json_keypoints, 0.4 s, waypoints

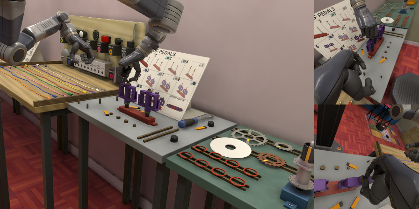R 464 58 135, 0 0 -100, -82 57 0, 0, tips 18 35 106, 20 55 108, 6 43 73, -10 40 66, -21 39 59. L 368 264 179, -32 -34 -88, -72 69 0, 14, tips 18 -27 106, 17 -67 108, 6 -44 74, -10 -40 66, -21 -39 60. Base. Camera -260 -757 390, 72 63 -30, 68 -73 9
{"right": {"points": [463.4, 58.6, 254.5, 471.9, 52.8, 134.6, 455.4, 64.2, 134.5], "thumb": [17.9, 34.5, 106.1], "index": [19.6, 54.9, 108.4], "middle": [6.4, 43.1, 73.4], "ring": [-10.0, 40.0, 65.7], "little": [-21.1, 39.0, 59.3]}, "left": {"points": [407.3, 304.4, 285.0, 356.3, 275.6, 179.0, 380.7, 252.4, 178.9], "thumb": [17.6, -26.8, 106.4], "index": [17.2, -67.3, 107.7], "middle": [6.3, -43.7, 73.7], "ring": [-10.1, -40.2, 65.7], "little": [-21.1, -39.2, 59.9]}, "base": [0.0, 0.0, 0.000]}

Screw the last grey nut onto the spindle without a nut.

{"right": {"points": [466.1, 56.8, 252.9, 472.3, 48.5, 133.0, 459.7, 64.1, 132.9], "thumb": [20.8, 57.0, 92.1], "index": [24.0, 33.1, 92.4], "middle": [6.4, 43.1, 68.0], "ring": [-9.9, 39.9, 60.5], "little": [-20.3, 39.5, 55.0]}, "left": {"points": [407.7, 304.2, 285.1, 356.6, 275.4, 179.0, 381.1, 252.2, 178.9], "index": [17.8, -67.3, 107.5], "middle": [6.3, -44.1, 73.5], "ring": [-10.1, -40.3, 65.5], "little": [-21.1, -39.4, 59.6]}, "base": [0.1, 0.1, 0.000]}
